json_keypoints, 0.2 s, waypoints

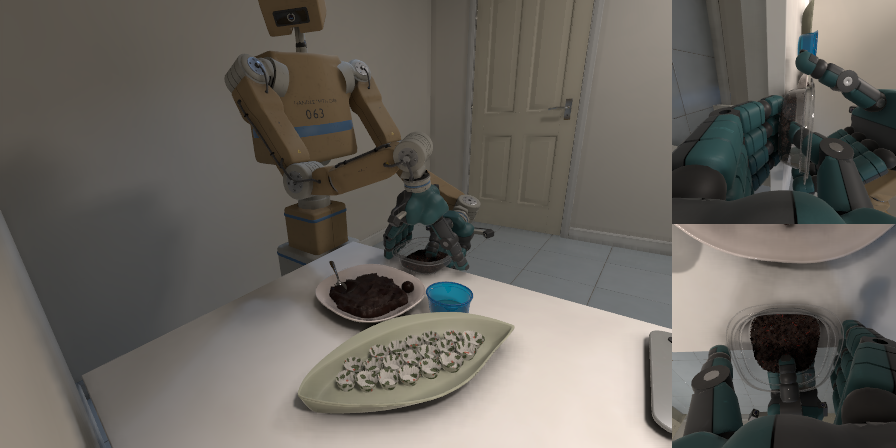R 568 -130 37, 1 21 -98, -100 5 1, 156, tips 0 -95 181, 43 91 184, 14 91 184, -14 91 184, -43 91 184. L 563 -85 6, 10 -97 -21, 3 -20 98, 0, tips 0 12 180, 43 -10 184, 14 -10 184, -14 -10 184, -43 -10 184. Camera 971 -837 403, -68 66 -33, 72 69 -8
{"right": {"points": [567.8, -154.9, 154.4, 656.5, -134.3, 36.6, 480.3, -125.4, 37.6], "thumb": [0.0, -95.0, 181.2], "index": [42.7, 90.7, 184.3], "middle": [14.2, 90.7, 184.2], "ring": [-14.2, 90.7, 184.3], "little": [-42.7, 90.7, 184.3]}, "left": {"points": [550.9, 32.0, 30.4, 563.5, -86.8, 15.4, 562.9, -82.8, -4.1], "thumb": [0.0, 12.3, 180.0], "index": [42.7, -10.4, 184.0], "middle": [14.2, -10.4, 184.0], "ring": [-14.2, -10.4, 184.0], "little": [-42.7, -10.4, 184.0]}}

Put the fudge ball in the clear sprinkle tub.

{"right": {"points": [567.9, -161.4, 181.2, 656.3, -140.0, 64.1, 482.6, -128.2, 64.5], "thumb": [0.0, -90.2, 183.1], "index": [42.7, 88.9, 184.9], "middle": [14.2, 89.1, 184.9], "ring": [-14.2, 88.9, 185.2], "little": [-42.7, 88.9, 185.2]}, "left": {"points": [550.7, 32.3, 30.5, 563.3, -86.6, 15.9, 562.8, -82.5, -4.0], "thumb": [0.0, 0.4, 174.7], "index": [42.7, -4.1, 181.7], "middle": [14.2, -4.1, 181.7], "ring": [-14.2, -4.1, 181.7], "little": [-42.7, -4.1, 181.7]}}
